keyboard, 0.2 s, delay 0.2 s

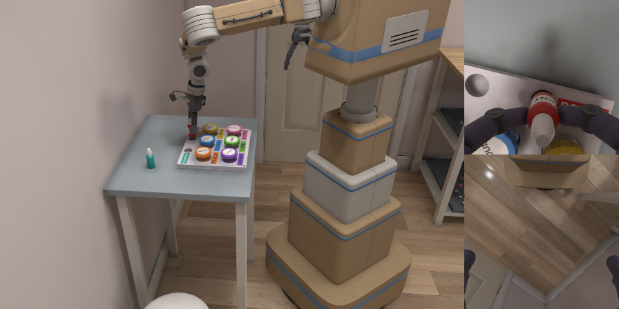R 269 621 1646, 1 100 -2, -84 0 -54, 126, tips 0 -74 146, 0 74 147. L -158 725 1279, -17 99 -3, -17 0 98, 20, tips 0 20 129, 0 -17 130. Base. Camera 1559, -1 54 84, 100 2 0

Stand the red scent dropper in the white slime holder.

L> f4 x15
